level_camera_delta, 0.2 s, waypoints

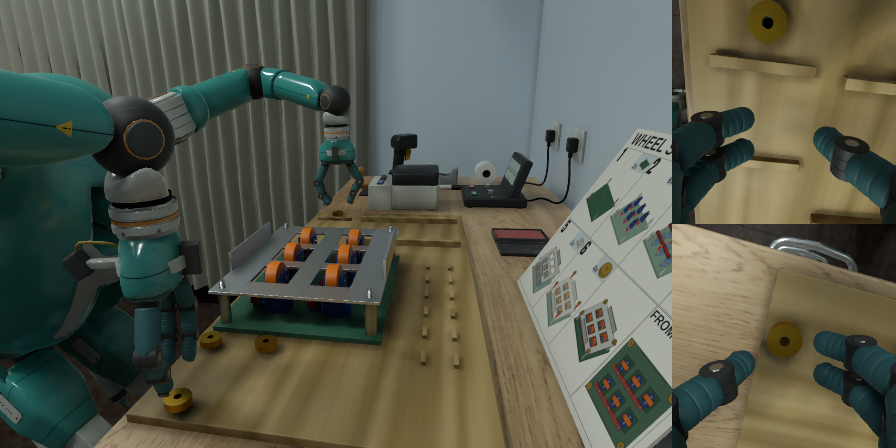R -183 266 396, 0 100 0, -9 0 100, 38, tips 0 -28 145, 12 27 147, -12 27 146. L -2 252 1064, 0 100 0, 99 0 -15, 38, tips 0 28 145, 12 -27 146, -12 -27 146. Base. Camera 1083, -1 29 96, 100 4 0

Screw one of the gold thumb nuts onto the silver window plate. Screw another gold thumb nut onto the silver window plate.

R500500501500500500500t500500500i500500500m500500500 L497509551500507500500t500500500i500500500m500500500 B500500500
